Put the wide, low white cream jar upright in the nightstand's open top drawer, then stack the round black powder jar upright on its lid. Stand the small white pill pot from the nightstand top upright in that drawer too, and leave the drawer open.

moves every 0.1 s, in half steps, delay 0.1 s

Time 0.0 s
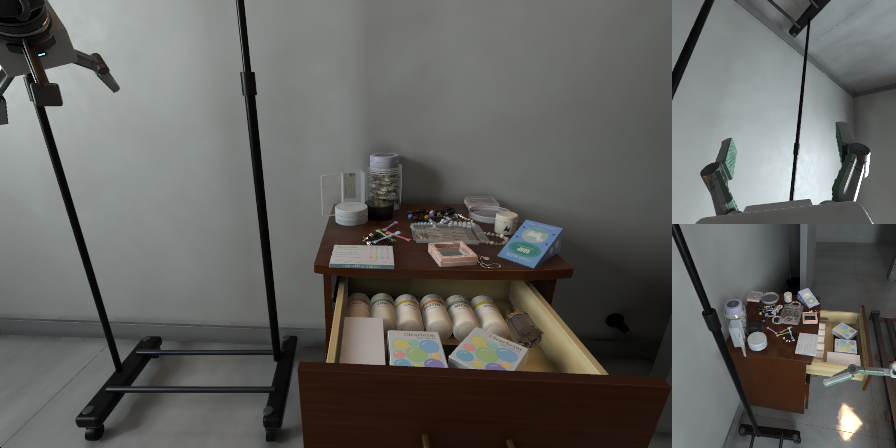C520 R397499384460556573425527439126e389380262

hold
B500495500
B500482500
B500465500
B500453500
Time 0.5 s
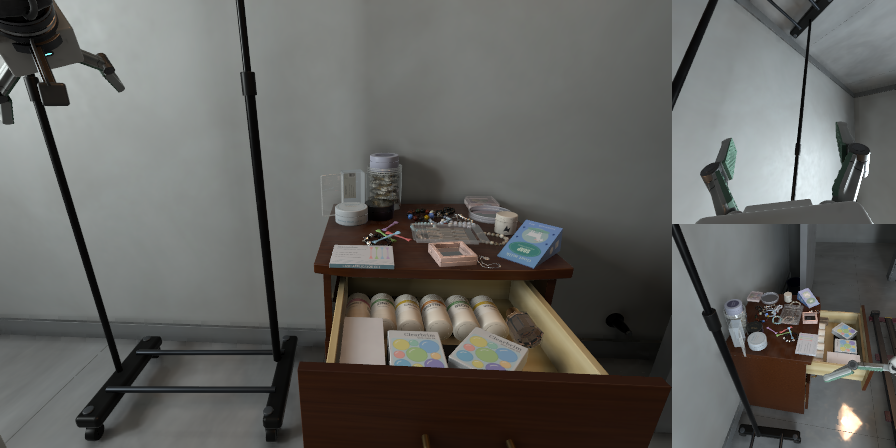C520 R403499384460556573425527439126e395380261

B500450500
B500456500
B500470500
B500487500
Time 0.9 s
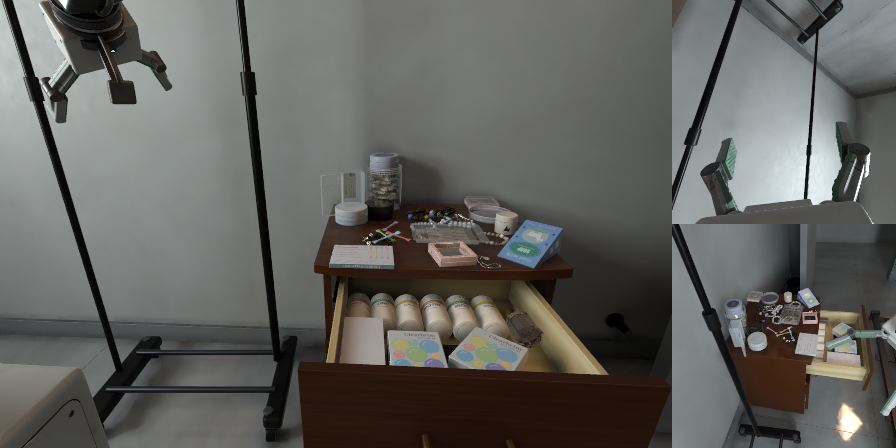C520 R421499382460556573425526439126e413380259

hold
hold
hold
hold
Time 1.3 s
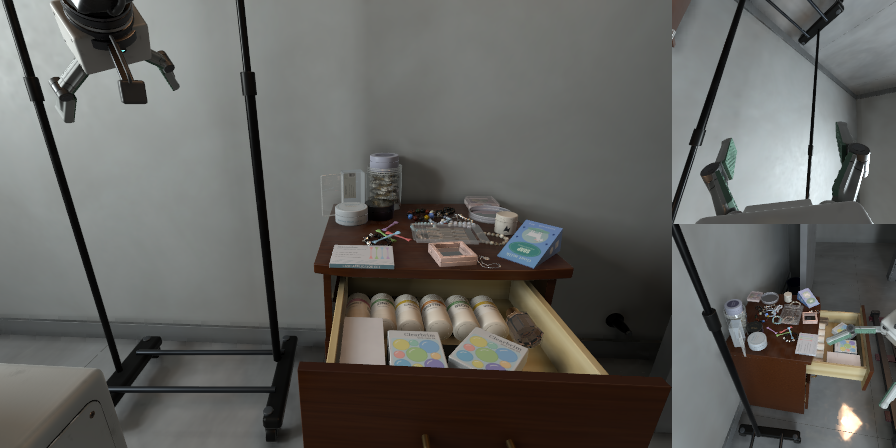C520 R421499382460556573425527439126e413380259

hold
R526506496489498488500
R554514495479496476500
R594524488461494460500
R624532486452494449500
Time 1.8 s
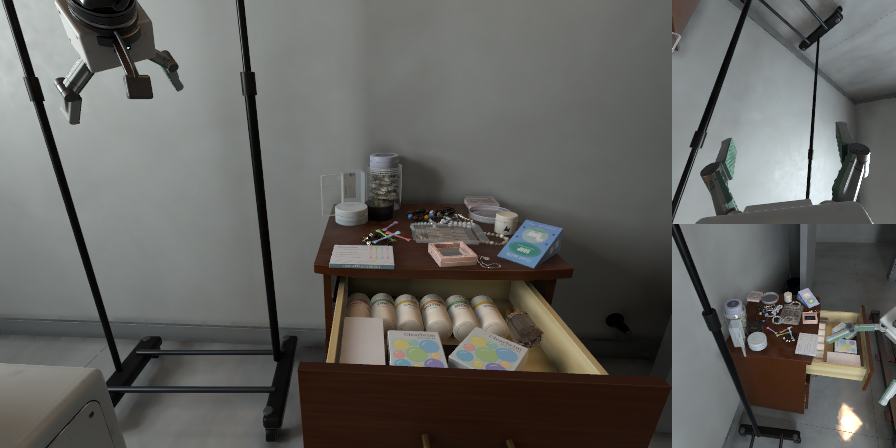C520 R426501382464563568428528436126e413380258

R644538481444498443500
R656544479444500443500
R657548478445504447500
R658550479449506452500
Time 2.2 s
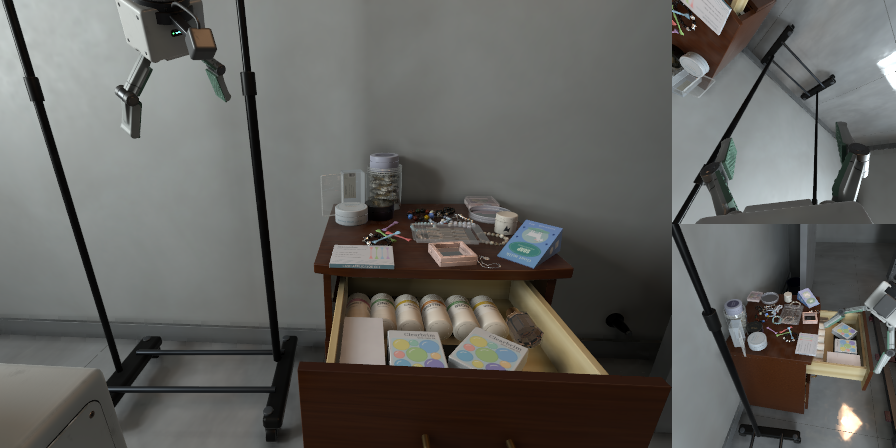C520 R446506379483586548438528427126e414380261

R656554479454508458500
R653558476462508464500
R649564474470508473500
R646570474477508480500
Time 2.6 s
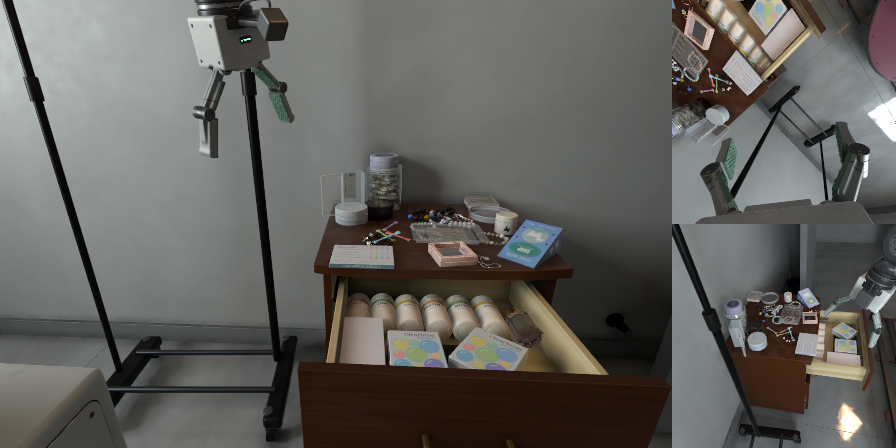C520 R475516375508597521441522422126e424382279

R640576474481508488500
R637582474482508492500
R632586471483508493500
R632588471483508493500
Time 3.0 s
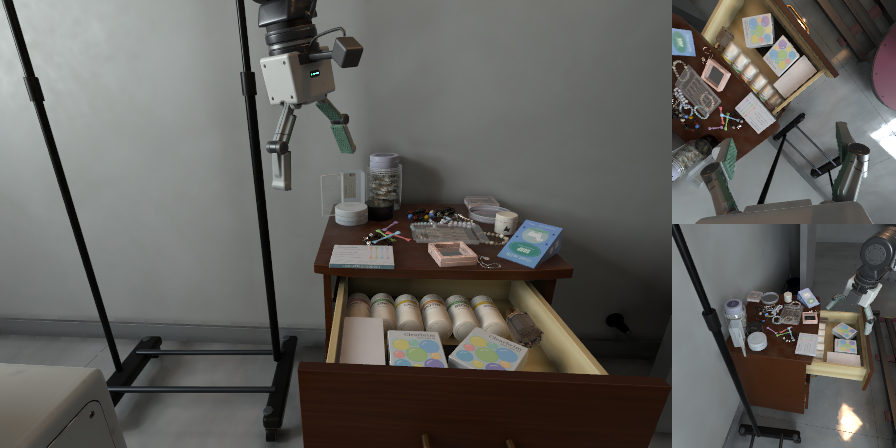C520 R496527371515598511440518422126e435386290

R629590468482508495500
R629590468482508495500
R626592467482508495500
R624594467482508495500
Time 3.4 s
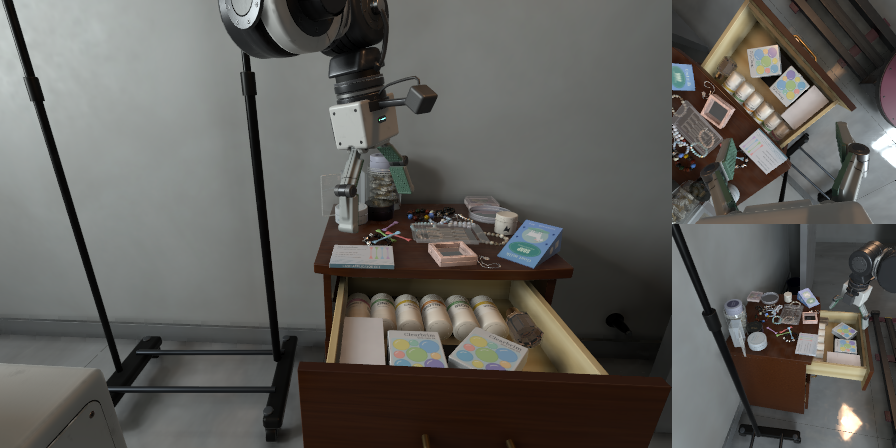C520 R520544365518598500436512424126e456398306

R622594466482508495500
R621596464480508496500
R619594466480508496500
R615590467482508495500
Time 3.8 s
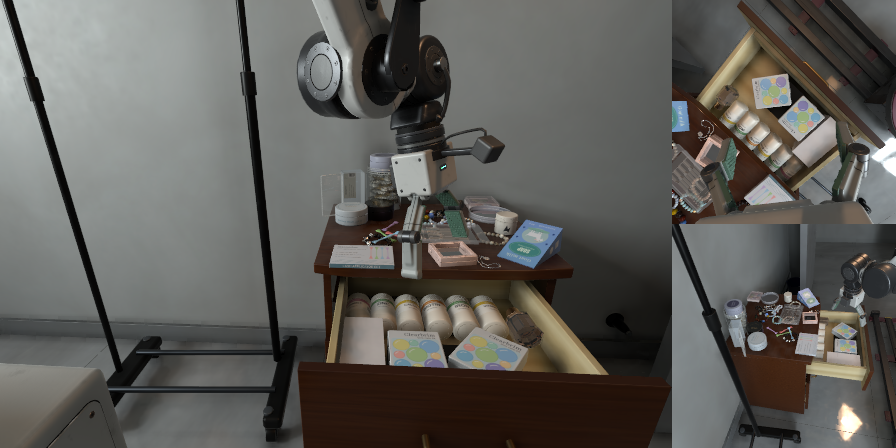C520 R540559359520597489433505426126e473412315

R595576471485508495500
R572558479488506495500
R542534487
R522516494
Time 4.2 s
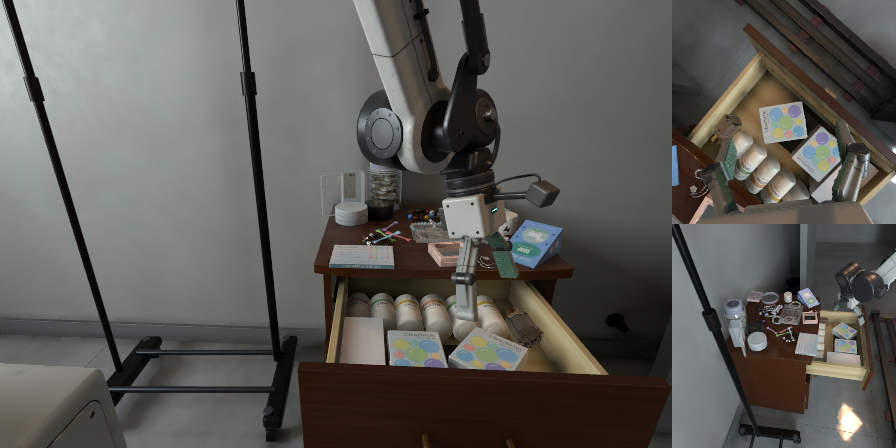C520 R555571355521596480430501428126e482422318

R506504497
hold
hold
hold
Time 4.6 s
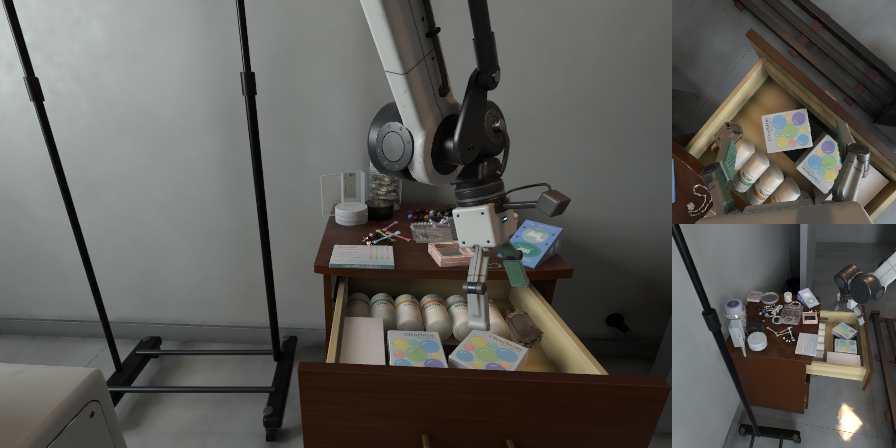C520 R557573354522595478430500429126e484425319

hold
R497532503500500500492
R496568504500498500487
R497602505
R497612505
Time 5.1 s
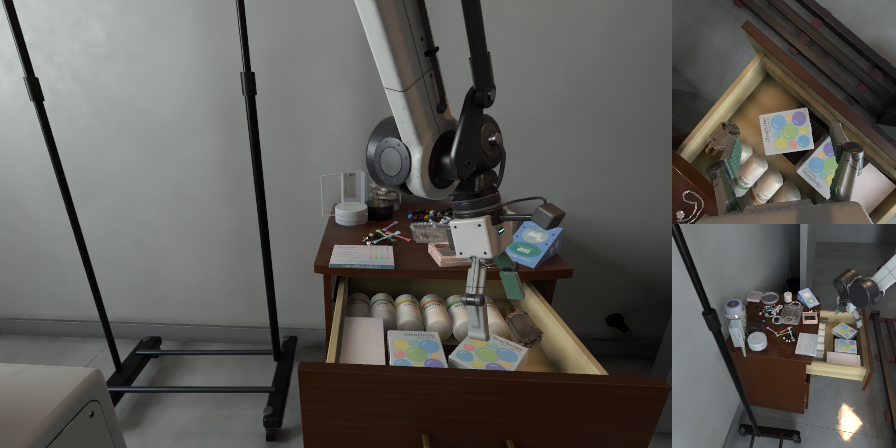C520 R557582355523595479430500428113e487431322

R497604503
R499586501
R499554499
hold
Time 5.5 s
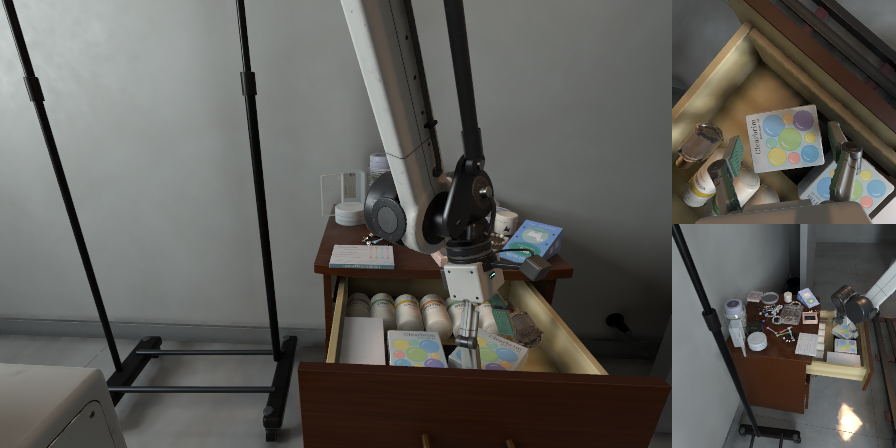C520 R557596355523595479431500428113e491441326

hold
R500502500
R500500500500500500485
hold
hold
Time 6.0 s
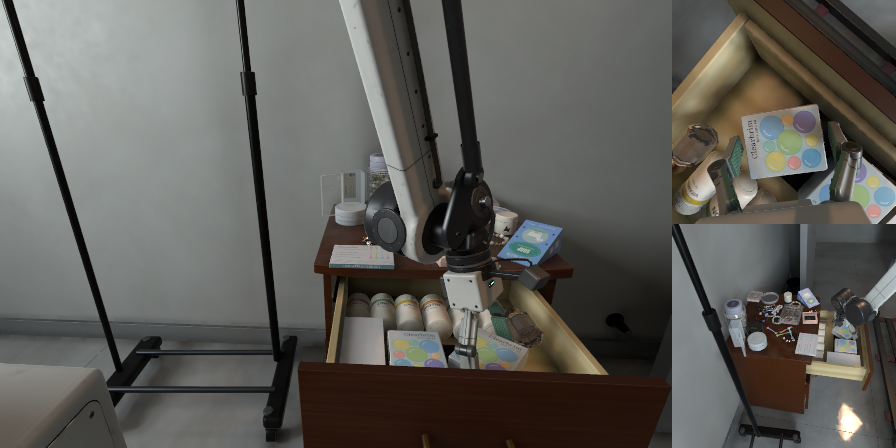C520 R557598355522595479431500428113e492444326

hold
R500500500500498500500
R499500501500490500500
R497500503500482500496
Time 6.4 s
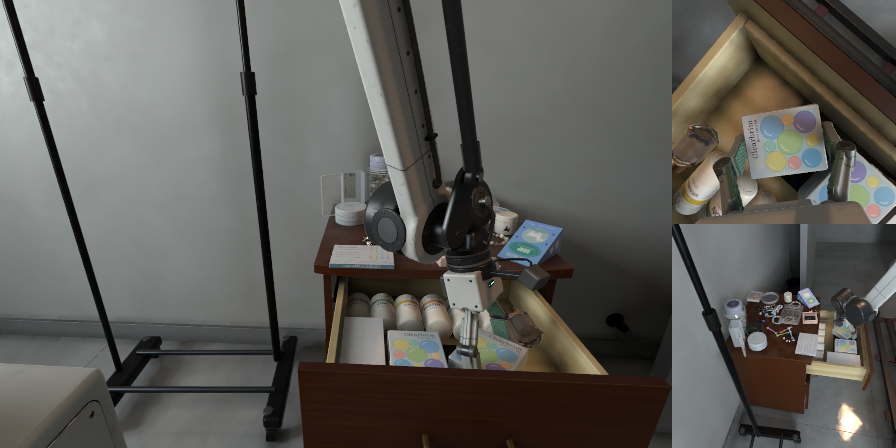C520 R557598355523595479431500428101e492444326

R496500504500474500500
R494500505500470500500
R493500504500468500500
R493500504500468500500
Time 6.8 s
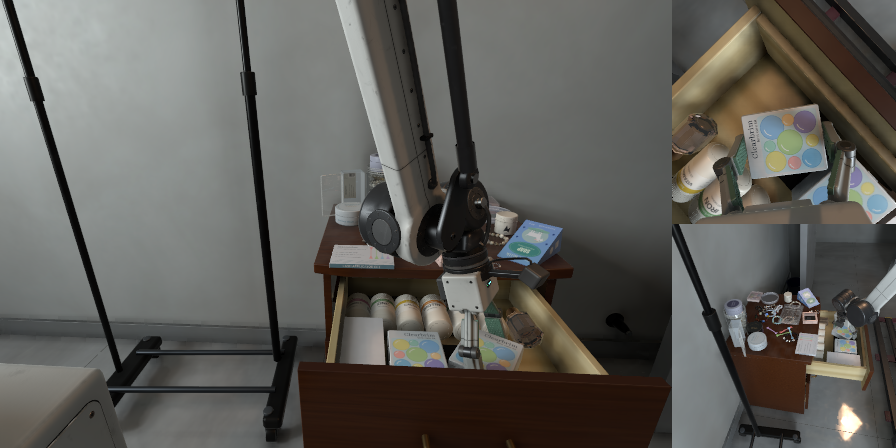C520 R556598356525595482442500418101e492443326

R494500503500468500500
R494500503500468500500
R494500503500470500500
R494500503500474500500
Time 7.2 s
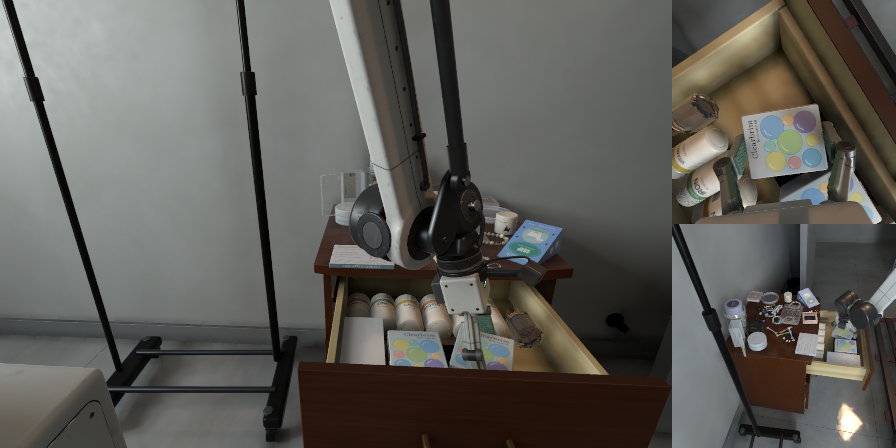C520 R555598356528595487456500410101e491442326

R497500503500482500500
R499500501500490500510
R500500500500498500507
hold
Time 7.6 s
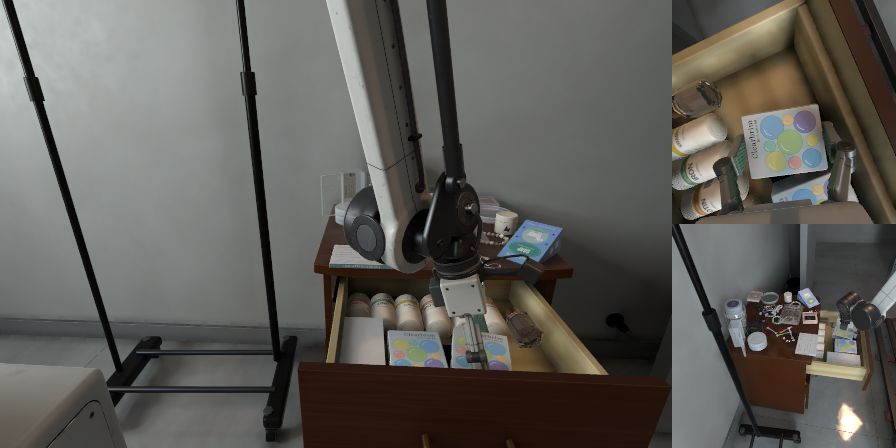C520 R554598357530595490468500405107e491441326

hold
hold
hold
R500468500
R500434500
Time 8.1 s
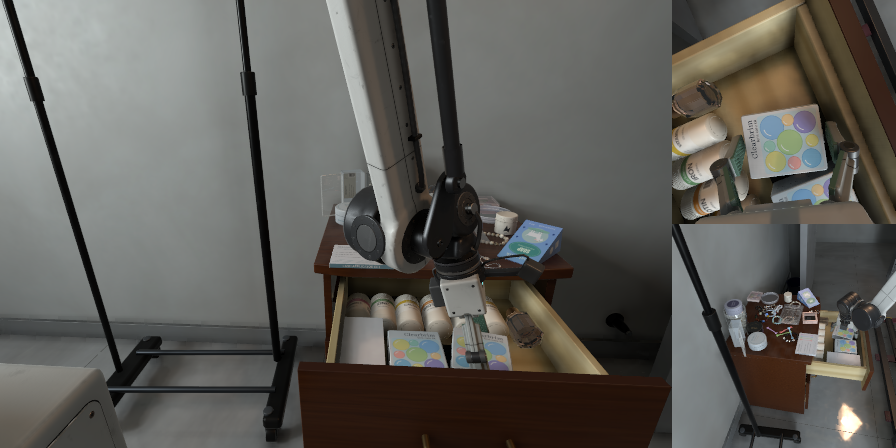C520 R554598357530595490467500406108e491440325

R499390501500498500500
R495364507499496501500
R487348522500490503500
R476350543500482503497
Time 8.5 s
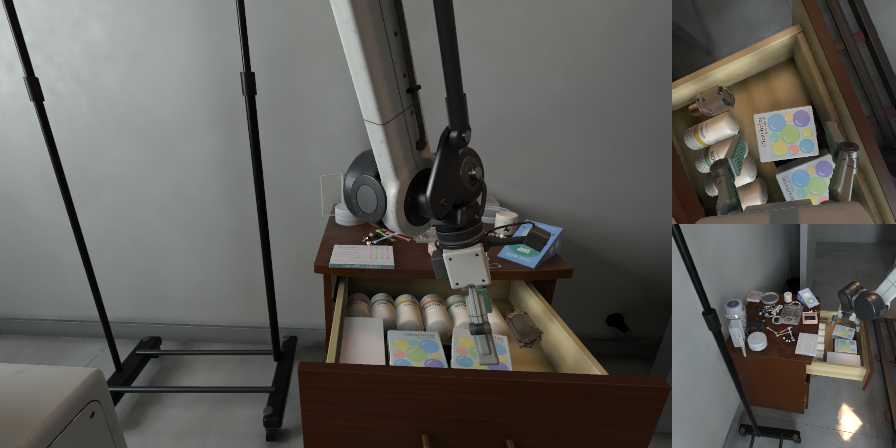C520 R554580357529595490468500405108e483424319

R462370574501470504500
R446396602501460504500
R433432629503450506500
R425460642501444504500
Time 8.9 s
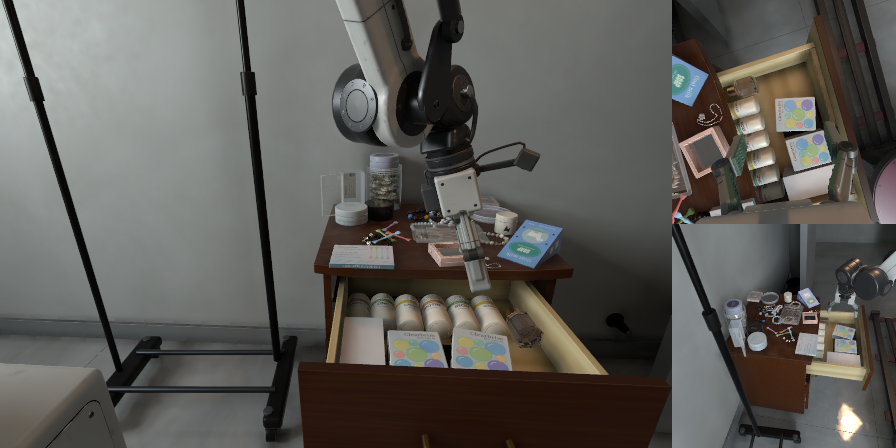C520 R549560367528596494482499402105e473414316

R422480647503440503500
R422490650503438503496
R422494650504438502500
R421496651506438500495
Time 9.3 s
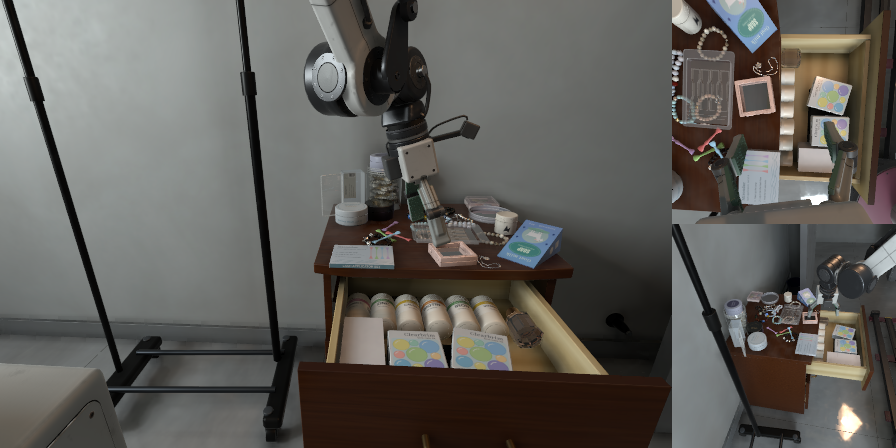C520 R535555394526597505519500402102e463413324

R419494650506440497500
R419494650506440497500
R422494650504440496500
R422494650506440495497
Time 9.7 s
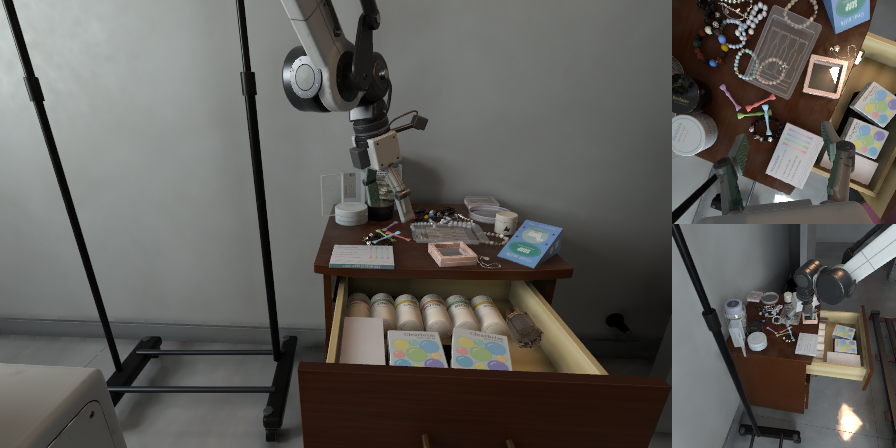C520 R521554419523596515551501414100e457416332

R422494647507440493500
R425496642509442492500
R435496620506452492500
R451498592506464492500
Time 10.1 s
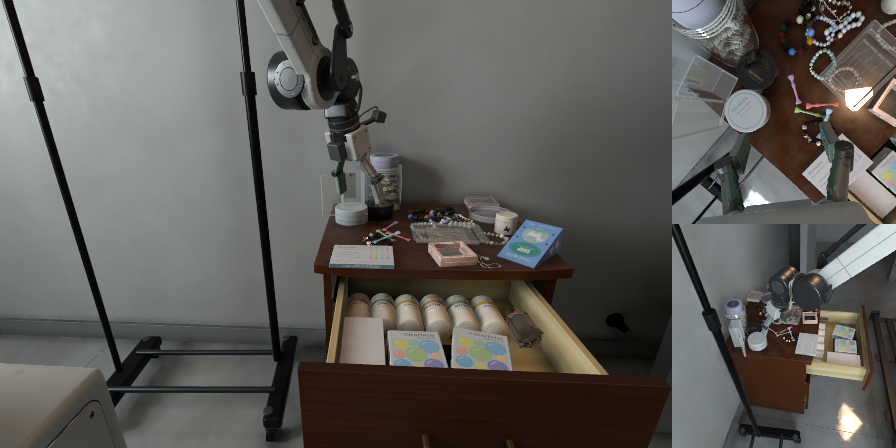C520 R509553443520595526577501436097e452422340

R471498555504478496500
hold
hold
hold
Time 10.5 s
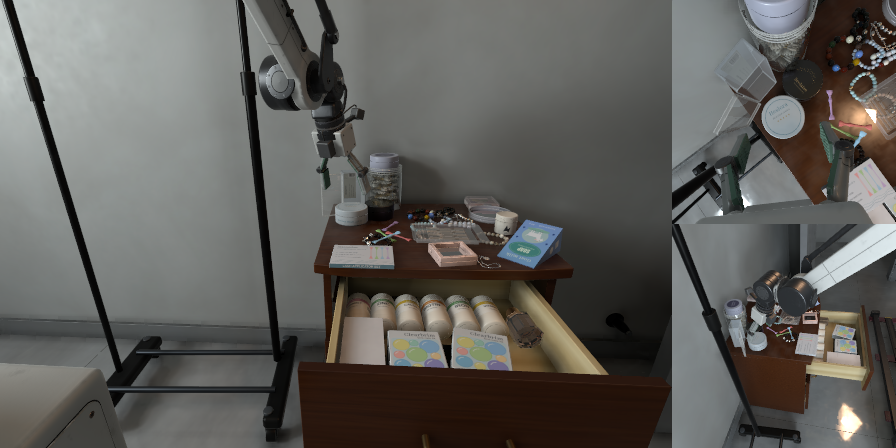C520 R504553452519594530585500447097e451424343

R500500500
hold
R503512506500502500500
R511532515500506500500
R516558524500508500500
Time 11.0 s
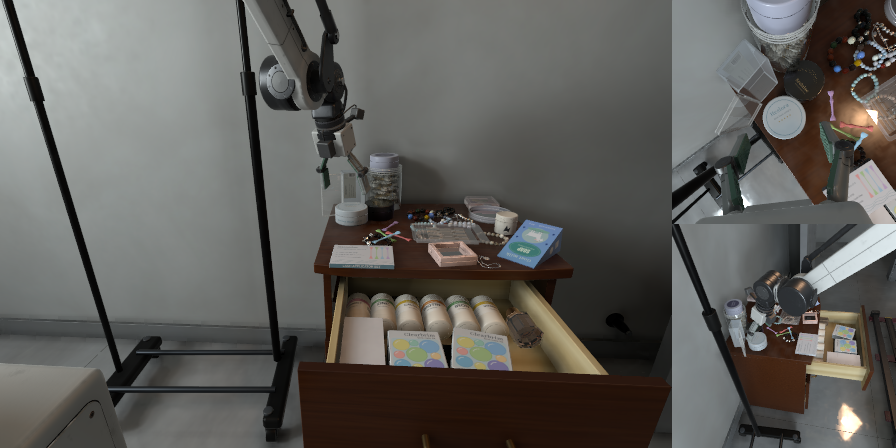C520 R504553453519594530585500447097e451425344

R517580525500510500500
R514586522
R511578515
R505556509
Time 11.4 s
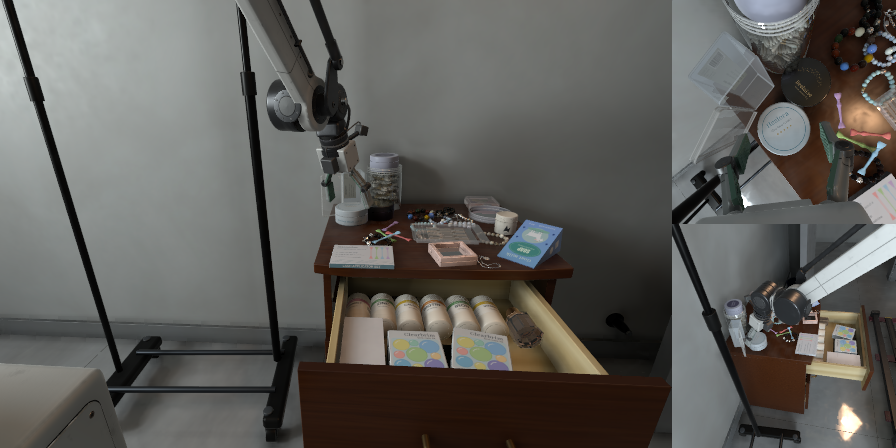C520 R506566457520594529582500443097e454436350

R503532503
hold
R500502500
hold
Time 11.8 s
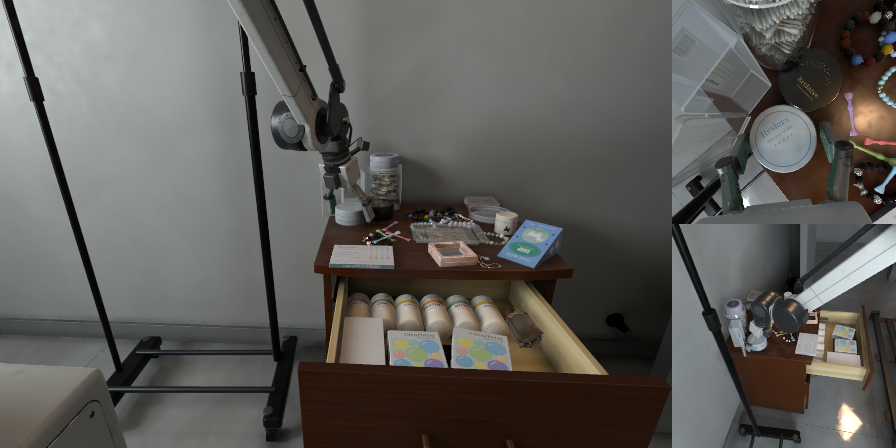C520 R507571457520594529582500443097e455439352

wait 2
R500500500500500500460
R500500500500500500460
R500500500500500500460
R500500500500500500460
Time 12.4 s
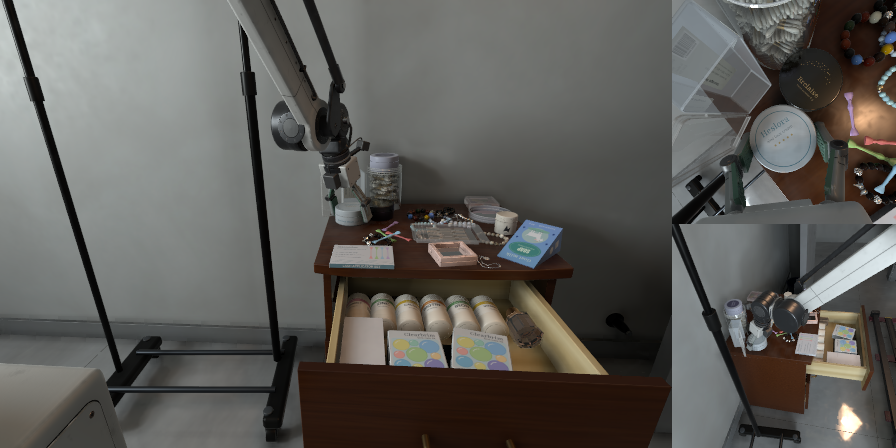C520 R507571458520594529582500443081e455439352

R500500500500500500490
R500500500500500500490
R499496499500500500490
R495470494
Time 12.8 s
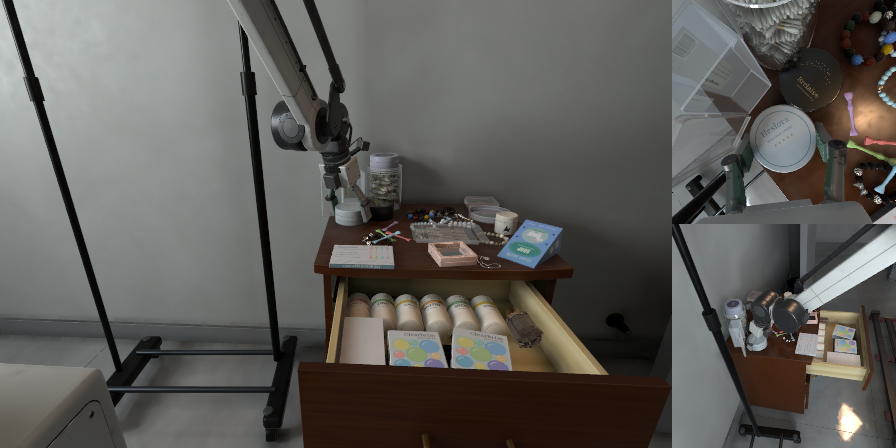C520 R507571457520594529582500443080e455439351

R492440485500502500500
R498406467500506500500
R510396445500514500500
R539416414500526500500
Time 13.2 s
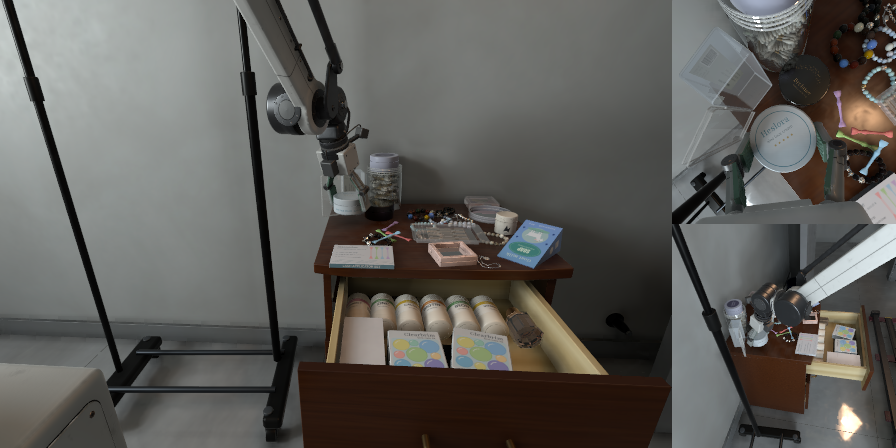C520 R507559453521594528580500440080e453429346

R566448390500538500500
R587480372500546500500
R595494364499550499500
R598498361499552499500
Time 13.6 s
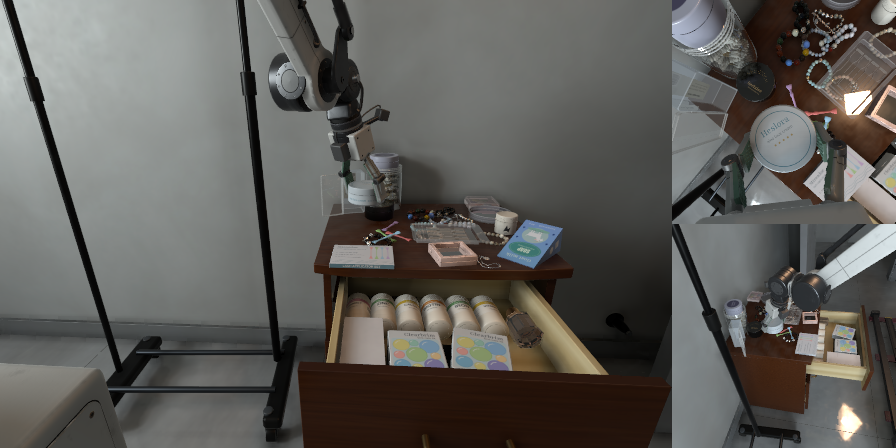C520 R517553437526594524567501425080e454420338

R600500363499552499500
R600500363499554499500
R598500361500552500500
R598500361499552501500
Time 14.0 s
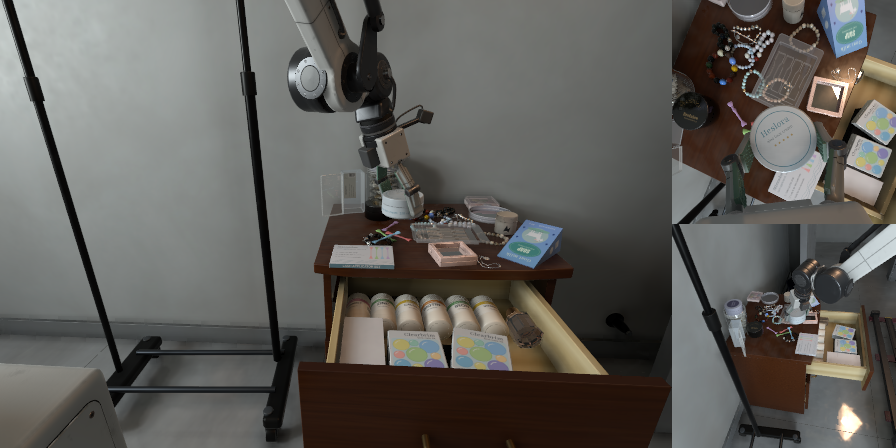C520 R535553411533593514538501407080e462415328

R598498361499552501500
R597500362497554500500
R597504362499554499500
R595516364499552499500
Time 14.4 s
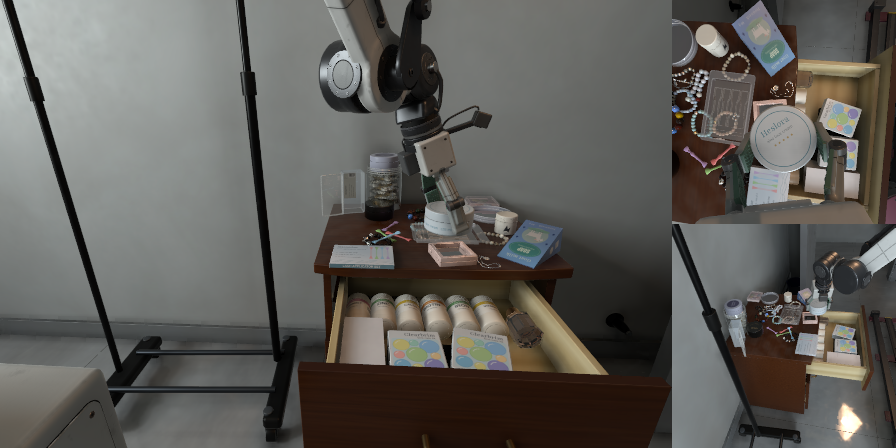C520 R550553390534594505512500401080e467414322

R595532367499550499500
R588558373499546499500
R580580383499542499500
R569604398500536500500
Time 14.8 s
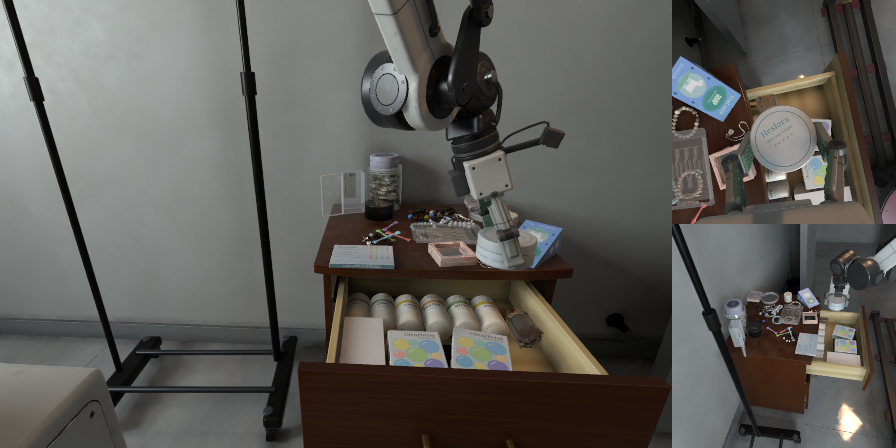C520 R567561366535593494481501402080e480419316

R559616415499530501500
R542610439499522501500
R526588460499514501500
R513554478500508500500
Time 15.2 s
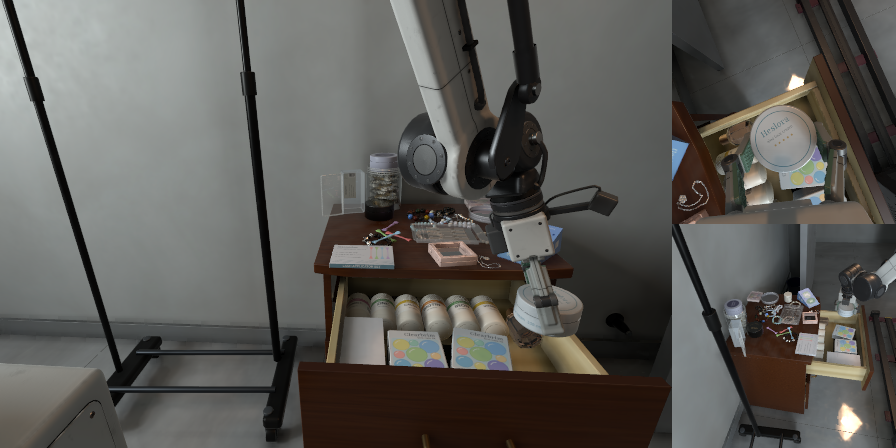C520 R575579354533594488467500406080e491432317

hold
hold
R500500500
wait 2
R500522500
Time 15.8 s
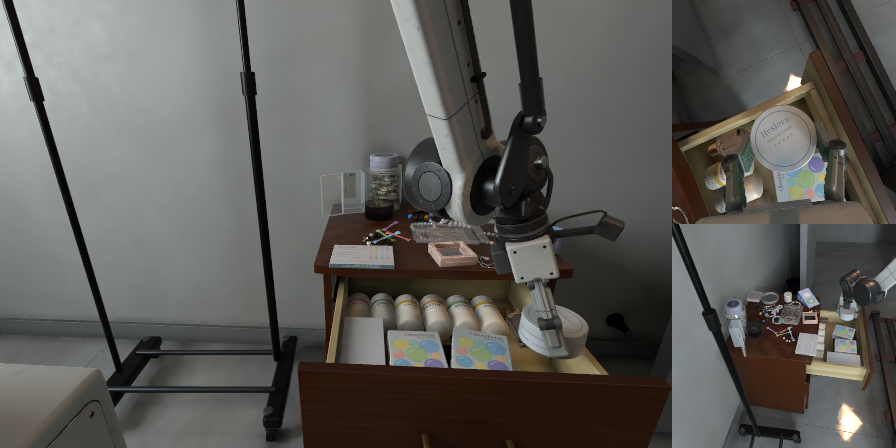C520 R575582353533594488466500406080e493434317

R499546499
R499572499
R499582499
R500582500
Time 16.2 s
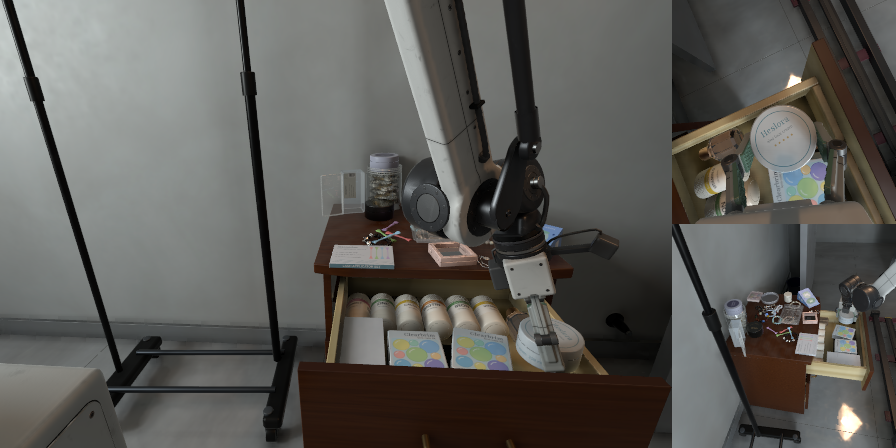C520 R575592353533594488466500406080e496441319

R500578500
R500564500
R500550500
R500528500
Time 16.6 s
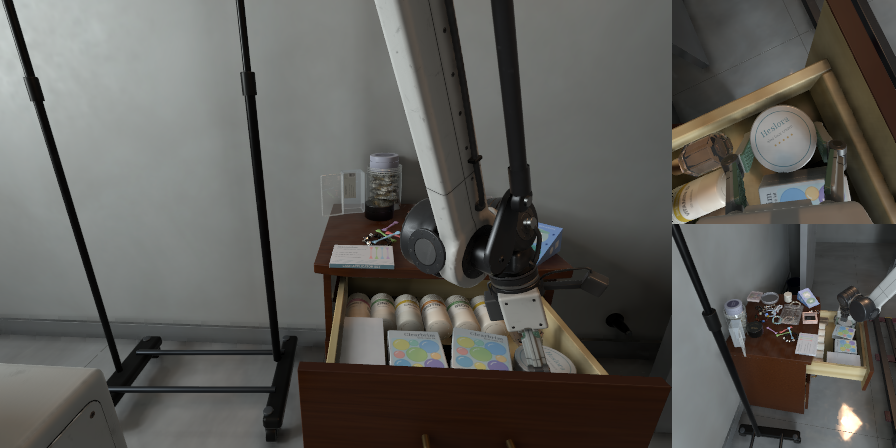C520 R575604353533594488466500406080e500451322

R500514500500500500510
hold
hold
R500500500
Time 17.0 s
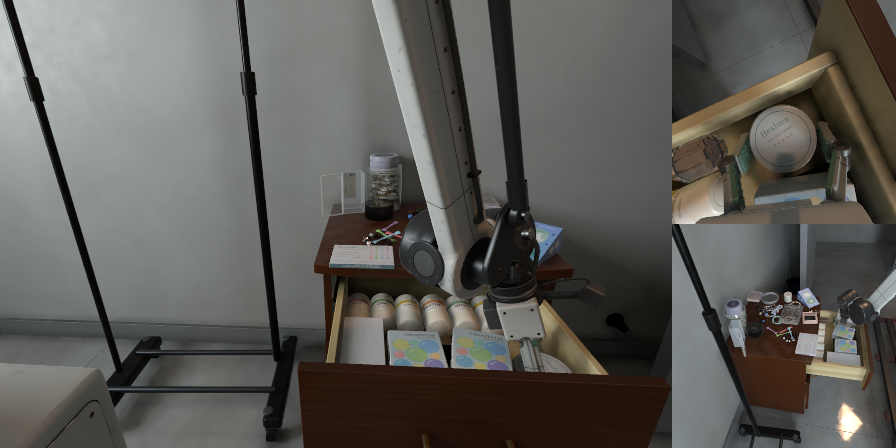C520 R575605353533594488466500406090e500453322

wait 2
R500468500
R500432500
R500386500
R499358501
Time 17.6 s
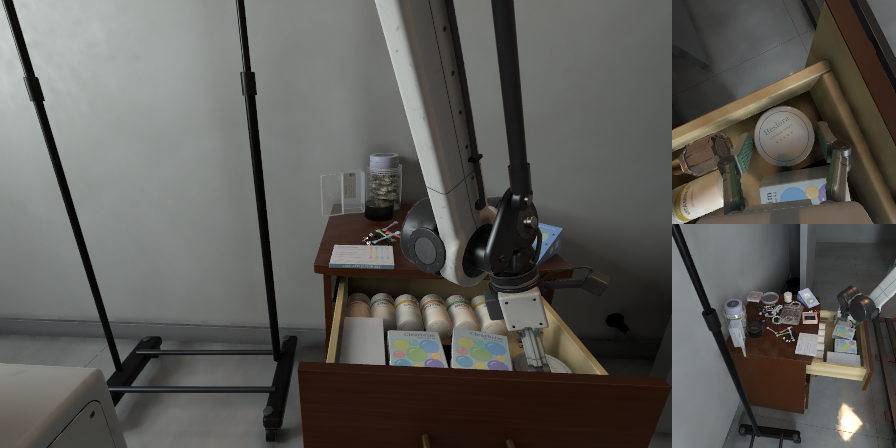C520 R575599353533594488466500406091e499449321

R494342508500496500500
R489338521499490501500
R475350550500480503500
R460368579500470506500
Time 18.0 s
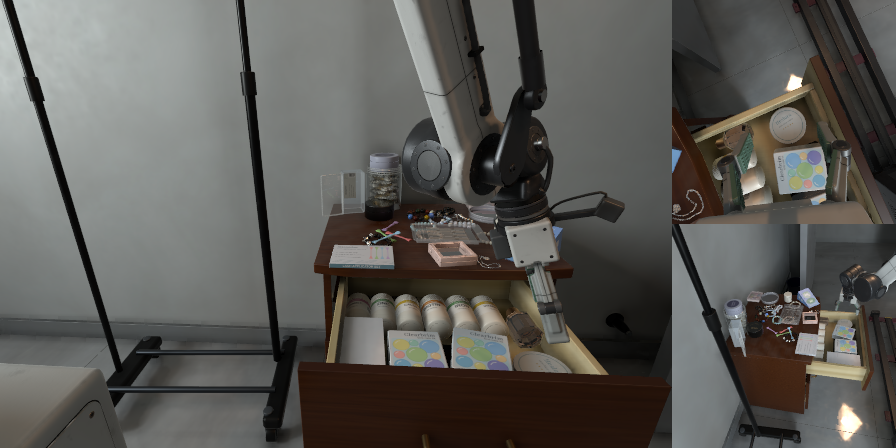C520 R574573355533594489468500405090e491430316

R444400612500458508500
R434432634500448508500
R428464648501442507500
R423482654501438507500
